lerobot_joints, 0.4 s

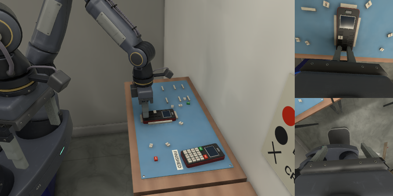R joints -15 -2 21 114 -16 80 41, 282 -121 218, 0 0 -100, 0 -100 0, 110. L joints -3 26 -5 109 -24 45 32, 430 230 30, 2 -2 -100, 29 -96 2, 18. Torso joints 524. Base. Camera 559 -406 533, -15 81 -56, 99 17 -3
{"right_j1.pos": -15.4, "right_j2.pos": -1.6, "right_j3.pos": 20.8, "right_j4.pos": 114.1, "right_j5.pos": -15.7, "right_j6.pos": 80.0, "right_j7.pos": 40.6, "right_grip.pos": 100, "left_j1.pos": -3.3, "left_j2.pos": 26.3, "left_j3.pos": -5.4, "left_j4.pos": 109.4, "left_j5.pos": -23.6, "left_j6.pos": 45.4, "left_j7.pos": 31.7, "left_grip.pos": 17, "t1.pos": 523.7, "forward.pos": 0.0, "left.pos": 0.0, "turn_left.pos": 0.0}

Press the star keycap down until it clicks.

{"right_j1.pos": -15.5, "right_j2.pos": -1.7, "right_j3.pos": 20.8, "right_j4.pos": 113.9, "right_j5.pos": -15.7, "right_j6.pos": 80.3, "right_j7.pos": 40.6, "right_grip.pos": 100, "left_j1.pos": -7.1, "left_j2.pos": 26.6, "left_j3.pos": -5.1, "left_j4.pos": 105.4, "left_j5.pos": -21.1, "left_j6.pos": 50.2, "left_j7.pos": 38.1, "left_grip.pos": 19, "t1.pos": 522.8, "forward.pos": 0.3, "left.pos": 0.0, "turn_left.pos": 0.0}
